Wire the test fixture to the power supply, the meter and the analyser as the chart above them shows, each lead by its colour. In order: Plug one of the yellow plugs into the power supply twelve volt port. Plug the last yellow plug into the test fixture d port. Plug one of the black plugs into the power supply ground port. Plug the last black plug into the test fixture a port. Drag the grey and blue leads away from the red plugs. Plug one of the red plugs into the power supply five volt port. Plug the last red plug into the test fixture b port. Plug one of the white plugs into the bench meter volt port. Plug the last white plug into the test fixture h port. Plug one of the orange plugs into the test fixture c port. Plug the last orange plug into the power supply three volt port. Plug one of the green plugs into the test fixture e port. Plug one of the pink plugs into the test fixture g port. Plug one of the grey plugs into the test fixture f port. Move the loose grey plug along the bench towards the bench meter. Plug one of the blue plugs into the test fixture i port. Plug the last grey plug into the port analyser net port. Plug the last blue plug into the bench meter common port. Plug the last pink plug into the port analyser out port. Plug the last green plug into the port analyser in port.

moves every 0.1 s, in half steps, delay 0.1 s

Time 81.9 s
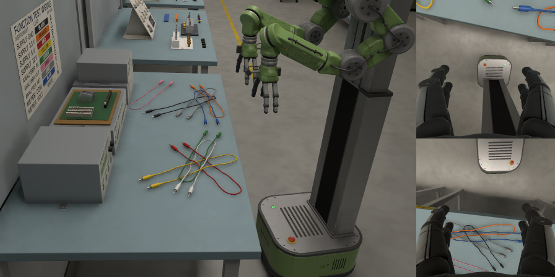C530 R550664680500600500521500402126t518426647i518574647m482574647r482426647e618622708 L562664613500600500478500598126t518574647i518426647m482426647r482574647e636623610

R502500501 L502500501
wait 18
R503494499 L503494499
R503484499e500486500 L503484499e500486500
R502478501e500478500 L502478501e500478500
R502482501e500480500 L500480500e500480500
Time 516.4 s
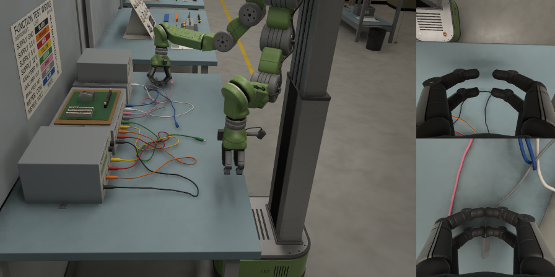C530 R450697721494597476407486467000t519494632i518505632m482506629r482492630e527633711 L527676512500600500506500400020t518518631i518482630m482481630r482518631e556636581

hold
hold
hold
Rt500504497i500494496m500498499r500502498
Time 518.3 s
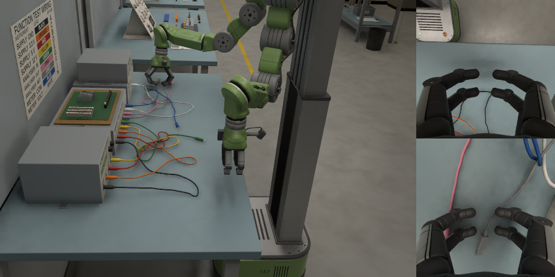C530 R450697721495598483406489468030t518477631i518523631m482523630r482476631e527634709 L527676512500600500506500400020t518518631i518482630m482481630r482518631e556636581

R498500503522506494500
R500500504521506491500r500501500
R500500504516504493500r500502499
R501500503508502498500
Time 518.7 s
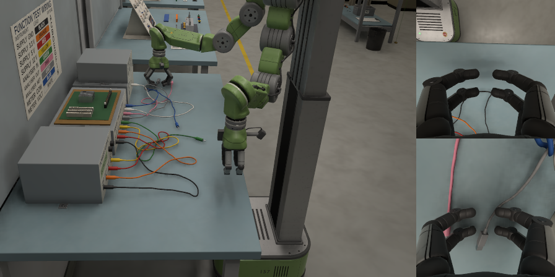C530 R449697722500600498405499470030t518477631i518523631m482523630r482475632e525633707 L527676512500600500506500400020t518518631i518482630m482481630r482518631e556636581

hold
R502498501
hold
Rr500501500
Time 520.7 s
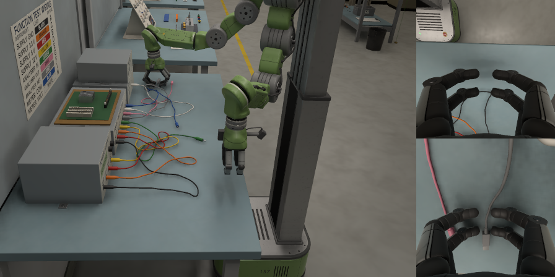C530 R448699723510600500401510504019t518482630i518516629m482516629r482481631e517630708 L527676512500600500506500400020t518518631i518482630m482481630r482518631e556636581

Rm500497501r500505500
Rt500504500i500496501m500496501r500505500
Rt500503500i500496501m500496501r500505500
Rt500503500i500496501m500496501r500505500
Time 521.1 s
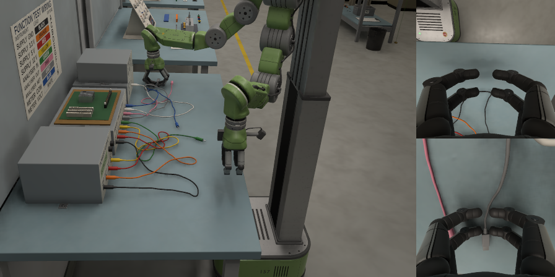C530 R447699723510600500401510504008t519488631i518512630m482512630r482487631e517630708 L527676512500600500506500400020t518518631i518482630m482481630r482518631e556636581

Rt500503500i500496501m500496501r500505500
Rt500504500i500496501m500499501r500501500
Rt500504500i500496501m500501501r500500499
Rt500504500i500495500
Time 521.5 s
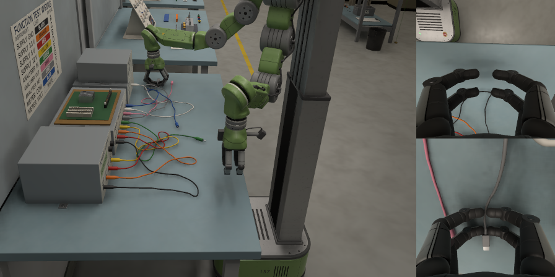C530 R448698723510600500401510504001t519492631i518508630m482510630r482490632e517630708 L527676512500600500506500400020t518518631i518482630m482481630r482518631e556636581

Rt500505499
Rt500500499i500499500m500500501
Rt500508493i500487492m500488493r500513492
Rt500516487i500477482m500477483r500524483
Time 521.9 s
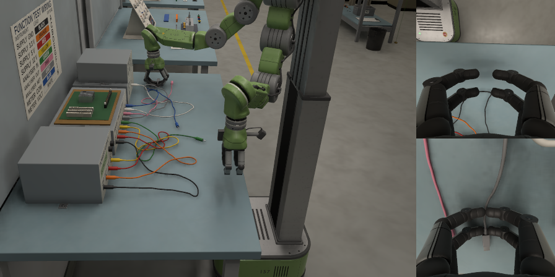C530 R448698723510600499401510504000t519493631i518507631m482510630r482489631e517630708 L527676512500600500506500400020t518518631i518482630m482481630r482518631e556636581

Rt500522482i500470473m500471475r500530475
R504502500t500521482
R504500500i500470474m500473478r500528477
R503498502
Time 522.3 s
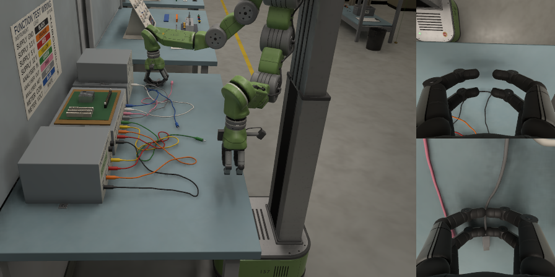C530 R448699723510600499401510504000t519494631i518508630m482507628r482492629e517630708 L527676512500600500506500400020t518518631i518482630m482481630r482518631e556636581

R502496501
R502496501
R502494501t500521482
R502484501501500503500
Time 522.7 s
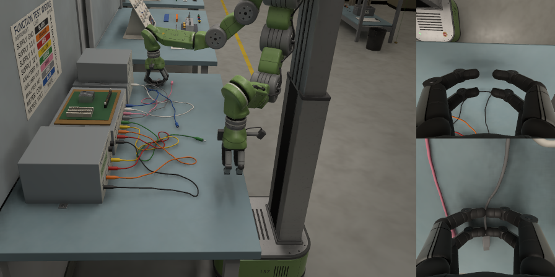C530 R448698723510599499401510503000t519494631i518508630m482507628r482492629e517630708 L527676512500600500506500400020t518518631i518482630m482481630r482518631e556636581

R502474501500500507500
R503468499500500512500
R504468500500500516500
R503478502500500512500
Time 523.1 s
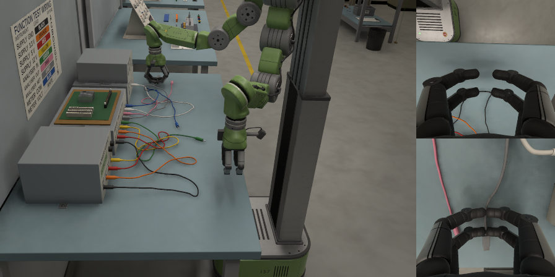C530 R448692723502600500400502503000t519494631i518508630m482507628r482492629e522631708 L527676512500600500506500400020t518518631i518482630m482481630r482518631e556636581

hold
R499498502
hold
hold
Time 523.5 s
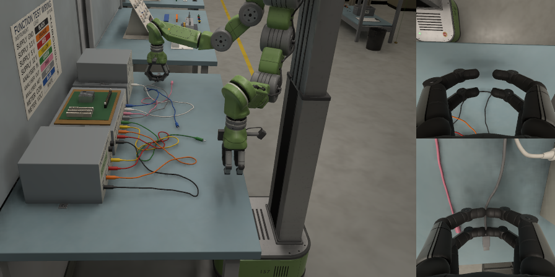C530 R448691723501600500400501503000t519494631i518508630m482507628r482492629e523632707 L527676512500600500506500400020t518518631i518482630m482481630r482518631e556636581

hold
hold
R506484494499486502500
R507468488500470504500
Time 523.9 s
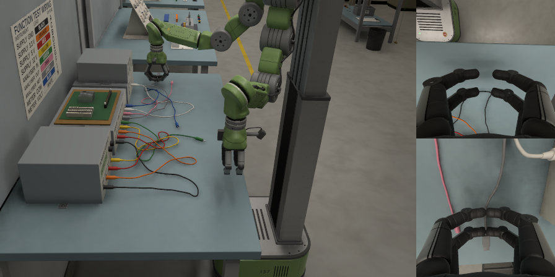C530 R448690722500600500400500500000t519494631i518508630m482507628r482492629e523632707 L527676512500600500506500400020t518518631i518482630m482481630r482518631e556636581

R510450483500454504500
R514442480498442503500
R512440479496438502500
R509446480496438502500
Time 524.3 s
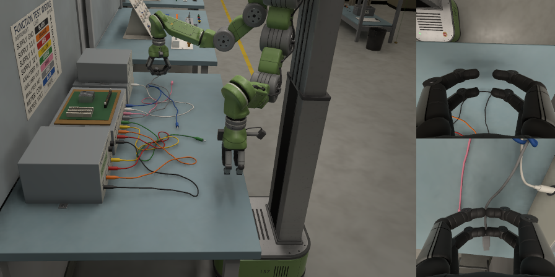C530 R450679718497600498407497463000t519494631i518508630m482507628r482492629e526631706 L527676512500600500506500400020t518518631i518482630m482481630r482518631e556636581

R506456481496436502500
R504462481496436502500
R503470483496438502500
R500476484495438501500
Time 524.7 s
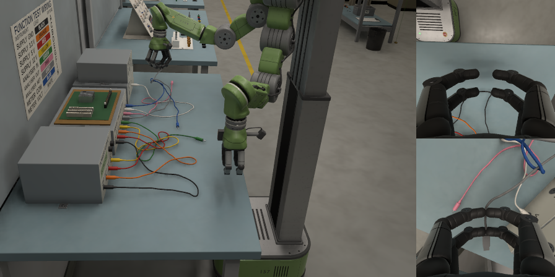C530 R450671714497600495433494426000t519494631i518508630m482507628r482492629e526628705 L527676512500600500506500400020t518518631i518482630m482481630r482518631e556636581

R497478485495436501500
R497476485495436501500
R497478485493438500500
R495480485493438500500
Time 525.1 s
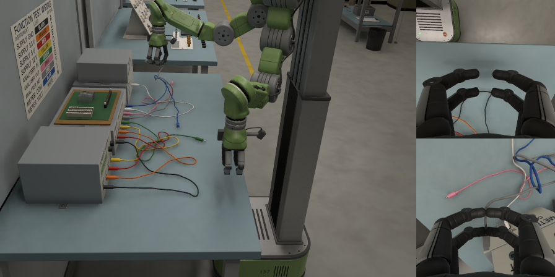C530 R450666710500599489472490404000t519494631i518508630m482507628r482492629e524623706 L527676512500600500506500400020t518518631i518482630m482481630r482518631e556636581

R482486487493442500500
R469494487495452501500
R461504492497470501500
R463512497
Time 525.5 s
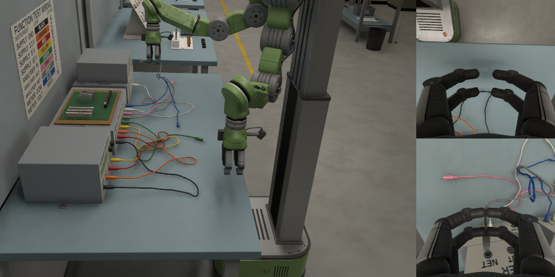C530 R444665707504599486506486401000t519494631i518508630m482507628r482492629e517619706 L527676512500600500506500400020t518518631i518482630m482481630r482518631e556636581

R476508498
R493502500499500502500
hold
hold
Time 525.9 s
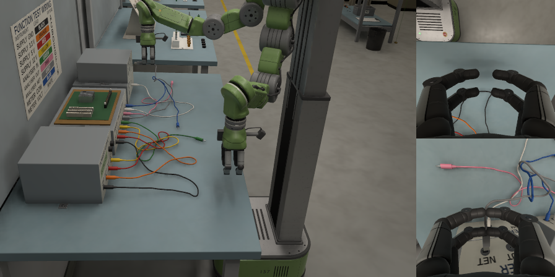C530 R440667707504599486507486401000t519494631i518508630m482507628r482492629e514618706 L527676512500600500506500400020t518518631i518482630m482481630r482518631e556636581

hold
Re498480499
hold
hold
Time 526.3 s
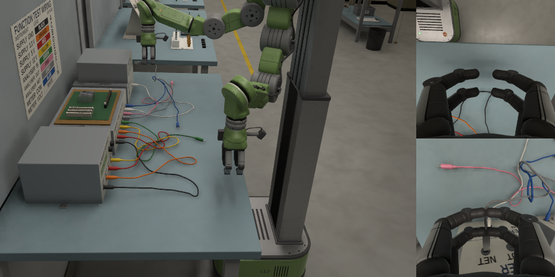C530 R441667707504599486507486401000t519494631i518508630m482507628r482492629e514617706 L527676512500600500506500400020t518518631i518482630m482481630r482518631e556636581

hold
R493502500504500498500
R484504500505502496500
R480506498
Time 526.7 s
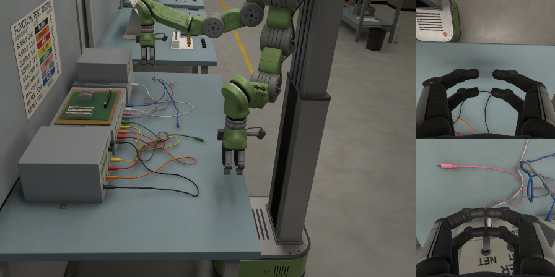C530 R439667707505599488506488401000t519494631i518508630m482507628r482492629e511616706 L527676512500600500506500400020t518518631i518482630m482481630r482518631e556636581

R482506499
R486502501
R490498501
Re491486499
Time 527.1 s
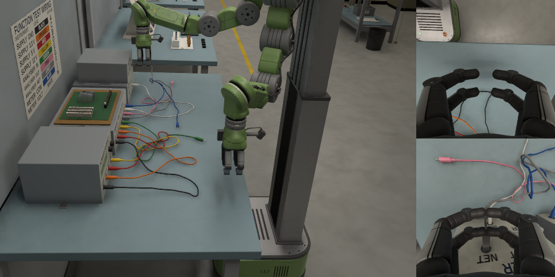C530 R436668707506599488505488401000t519494631i518508630m482507628r482492629e508615706 L527676512500600500506500400020t518518631i518482630m482481630r482518631e556636581

hold
hold
hold
R496498502
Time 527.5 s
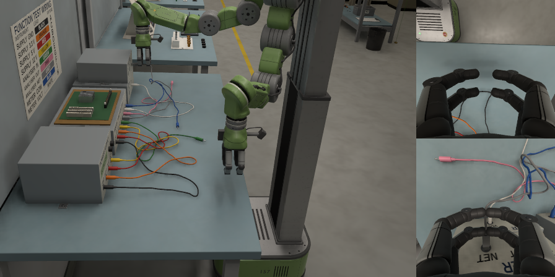C530 R436668707506599488505488401000t519494631i518508630m482507628r482492629e508615706 L527676512500600500506500400020t518518631i518482630m482481630r482518631e556636581

R494498503
hold
hold
hold
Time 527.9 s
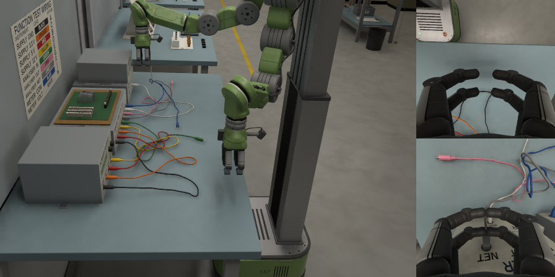C530 R435668707506599488505488401000t519494631i518508630m482507628r482492629e508614706 L527676512500600500506500400020t518518631i518482630m482481630r482518631e556636581

R500496500
R502496501
hold
hold
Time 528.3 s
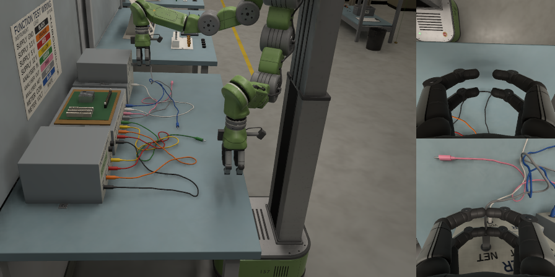C530 R435668707505599488506488401000t519494631i518508630m482507628r482492629e508614706 L527676512500600500506500400020t518518631i518482630m482481630r482518631e556636581

Rt500519484i500472476m500475480r500525480
Rt500510491i500483488m500485490r500515490
Rt500499498i500498498m500499500r500501499
Rt500494500i500504501m500505502r500496502
Ri500506501m500505502r500496502
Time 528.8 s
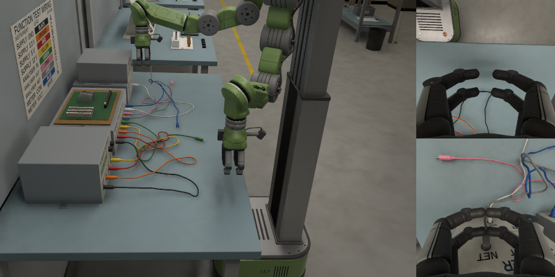C530 R435668707505599488506488401000t519492630i518507630m482508629r482491630e508614706 L527676512500600500506500400020t518518631i518482630m482481630r482518631e556636581

Rt500495501i500506501m500505502r500496501
Rt500498500i500504500m500503501
Ri500501500m500501500r500499500
R502500501t500501500i500499500m500499500r500501500
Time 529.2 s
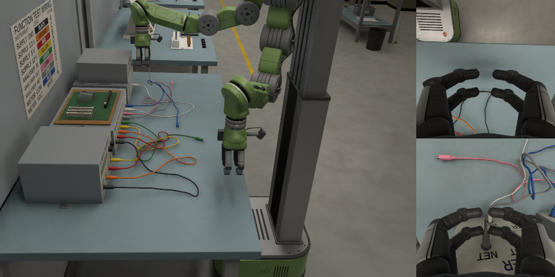C530 R435668707505599488506488401010t519487631i518513631m482513631r482487631e508614706 L527676512500600500506500400020t518518631i518482630m482481630r482518631e556636581

R499502502
R499502502
R499502502
hold
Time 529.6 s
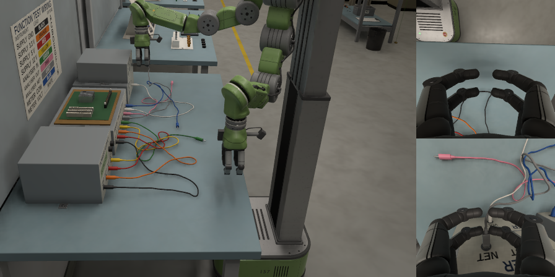C530 R434668707505599488506488401008t519488631i518512631m482513631r482488631e507614706 L527676512500600500506500400020t518518631i518482630m482481630r482518631e556636581

Rm500499499
hold
Rt500505500i500495500
hold
Ri500495500
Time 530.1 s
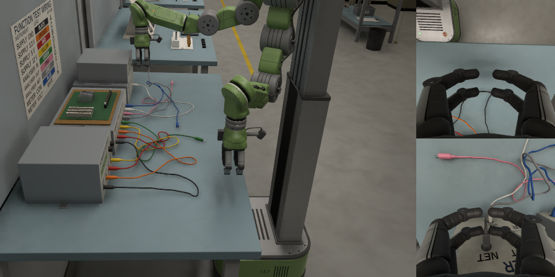C530 R434669707505599488506488401007t519489631i518511631m482512631r482488631e507614706 L527676512500600500506500400020t518518631i518482630m482481630r482518631e556636581

Rt500504500i500495500
Rt500504500i500494500
Rt500504500
Rt500505500i500493499
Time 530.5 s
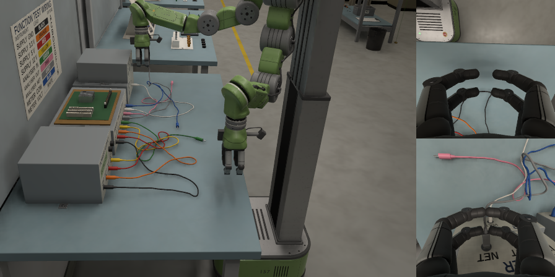C530 R434669707505599488506488401000t519494632i518507633m482512631r482488631e507614706 L527676512500600500506500400020t518518631i518482630m482481630r482518631e556636581

Rt500506499
Rt500504497i500492495m500495498r500505498
Rt500511491i500481486m500484491r500516491
Rt499518484i500471475m500474482r500526481
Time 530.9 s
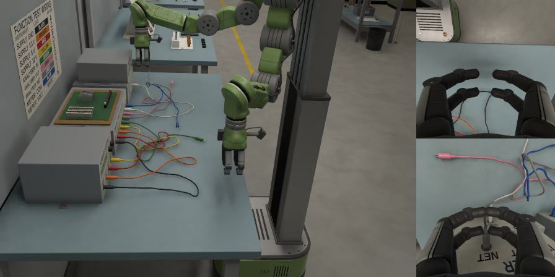C530 R434669707505599488506488401000t519495632i518506633m482510630r482489630e507614706 L527676512500600500506500400020t518518631i518482630m482481630r482518631e556636581

Rt499522479i500467467m500470474r500530474
R496496502t500521480i500467468m500472476r500528476
R490494501t501521481i500468469m500473478r500528477
R484494500r500527478
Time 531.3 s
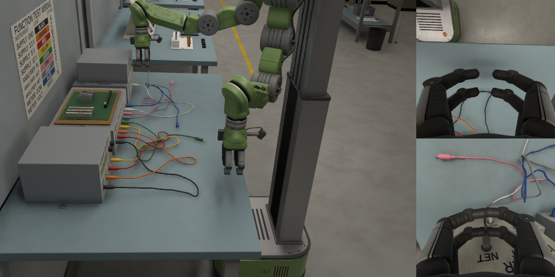C530 R434668707505599488505488401000t519496631i518505632m482507628r482492628e507614706 L527676512500600500506500400020t518518631i518482630m482481630r482518631e556636581

R479494500500500500500i500468470
R479492500
R484494500
R490494501
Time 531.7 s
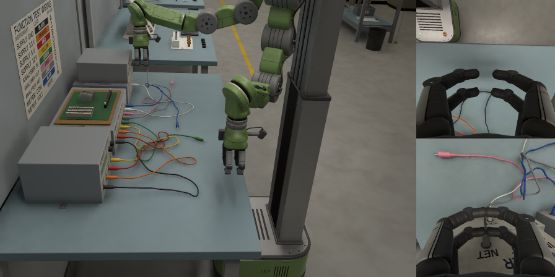C530 R433668707506599488505487401000t519496631i518505632m482507628r482492629e505613706 L527676512499600500506500400020t518518631i518482630m482481630r482518631e556636580

R495494501
hold
R495494501
hold
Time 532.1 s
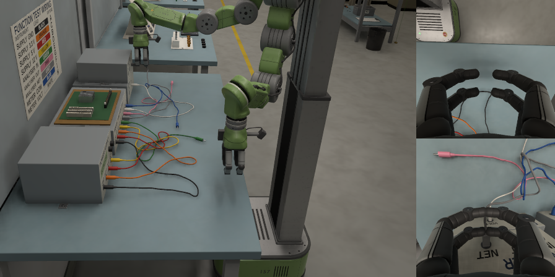C530 R433668707506599488505488401000t519496631i518505632m482507628r482492629e506613706 L527676512500600500506500400020t518518631i518482630m482481630r482518631e556636580

hold
R499494502t499518484i500471474m500476481r500525481
R503492502t499506492i500485487m500488492r500513491
R511478501502500501500t499491499i500505497m500504500r500496500
R525464501505500503500t500486501i500513499m500511501r500490501
R560460495512496507500m500512501r500489501
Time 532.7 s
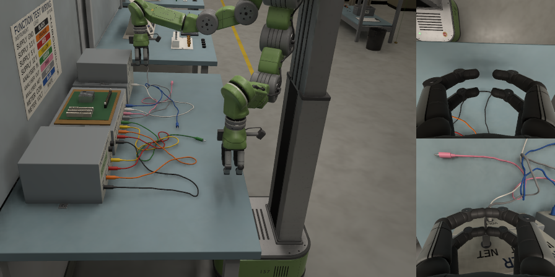C530 R434666707505599489506489401000t518491629i518506629m482509629r482490629e508613705 L526676512500600500506500400020t518518631i518482630m482481630r482518631e556636581

R594472485518488508500t500493501m500509502r500492502 L506498501502500501500
R593494454517468507500m500503501r500497501
R573514420510450503500 L503498499
R555528400503438499500
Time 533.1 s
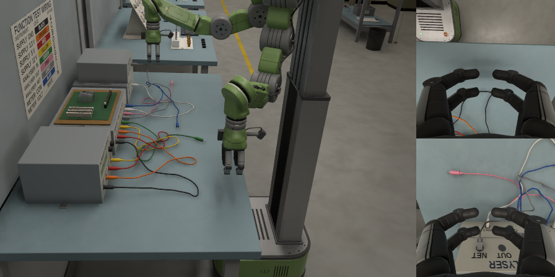C530 R450662701499600500521500402020t518482631i518517630m482519630r482482631e526619699 L527676512499600501506501400020t518518631i518482630m482481630r482518631e556636580

R544530394499436497500
R543528393498436499500
R545526392498436499500
R548524392498436499500
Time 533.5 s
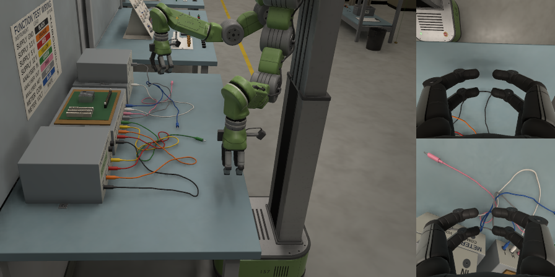C530 R459668678500600501562501422020t518482631i518518630m482518630r482482631e534622694 L526677512500600501506501400020t518518631i518482630m482481630r482518631e556636580

R548522392498434499500
R544522391498434499500
R542526390498436499500
R540530389497438501500
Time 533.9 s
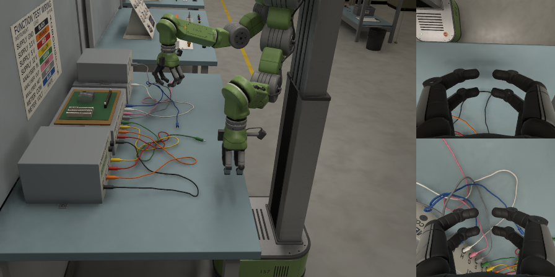C530 R468673655500600501591500459020t518482631i518518630m482518630r482482631e536623688 L527676512500600500506501400020t518518631i518482630m482481630r482518631e556636580

R539538391497438501500
R536550401497444501500
R533562415498452499500
R522562446497468501500
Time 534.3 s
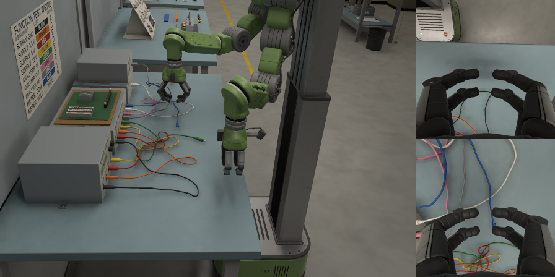C530 R476682633500600501600500500020t518482631i518518630m482518630r482482631e536625680 L527676512500600500506500400020t518518631i518482630m482481630r482518631e556636580

R509552475497486501500
R502532497
hold
hold
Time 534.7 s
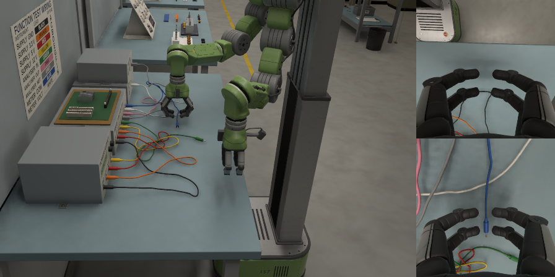C530 R478691628500600501599500511020t518482631i518518630m482518630r482482631e535627679 L527676512500600501506501400020t518518631i518482630m482481630r482518631e556636580

hold
R503514502
R502532504
R504540505
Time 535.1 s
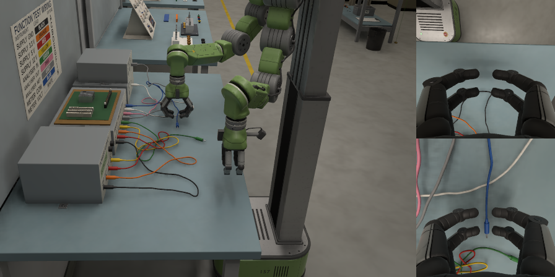C530 R478693628500600500599500510020t518482631i518518630m482518630r482482631e536628679 L527676512500600501506501400020t518518631i518482630m482481630r482518631e556636580

R504536505
R502522504
hold
hold
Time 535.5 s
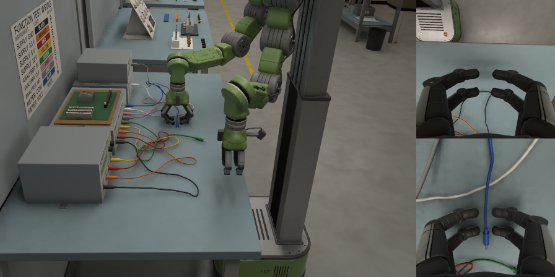C530 R478699628500600500599500510020t518482630i518518630m482518630r482482630e536629679 L527676512500600500506501400020t518518631i518482630m482481630r482518631e556635580

hold
Rt500504501i500498501m500498501r500502501
Rt500506501i500496501m500496501r500504501
Rr500504501
Rt500504500i500495500m500495500r500505500
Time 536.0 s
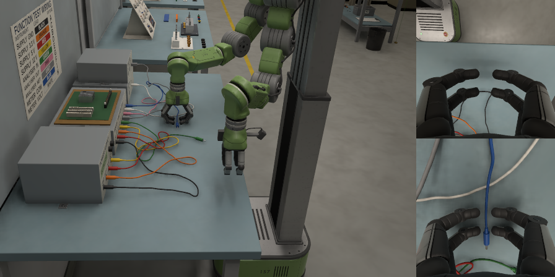C530 R478699628500600500599500510015t518486630i518516630m482517630r482484630e536629679 L527676512500600501506501400020t518518631i518482630m482481630r482518631e556636580

Ri500495500m500495500r500505500
Rt500502500i500495500m500495500r500505500
Rt500502501i500496501m500496501r500504501
Rt500503501i500496501m500501501r500500501
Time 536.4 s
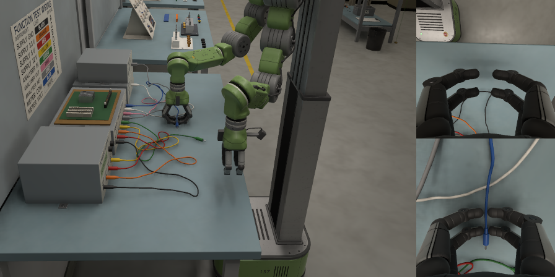C530 R478699628500600500599500510004t518490630i518510630m482511630r482490630e536629679 L527676512500600501506501400020t518518631i518482630m482481630r482518631e556636580

Rt500503500i500496500
Rt500504500i500495500r500499500
Rt500504500i500495500
Rt500502500i500498500
Rt500507495i500488492m500488493r500513493
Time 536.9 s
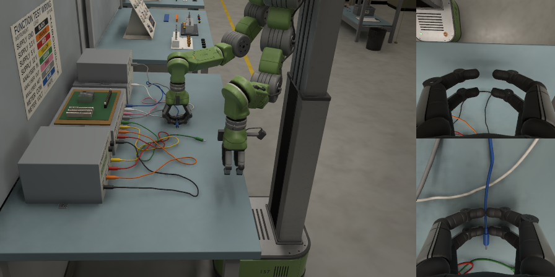C530 R478699628500600500599500510000t518493631i518508631m482512631r482489631e535629679 L527676512500600501506501400020t518518631i518482630m482481630r482518631e556636580

Rt500515488i500477482m500476483r500524483
Rt500520483i500470473m500470475r500530475
R502500504t500518485i500472476m500472477r500528477
R504496505m500472478
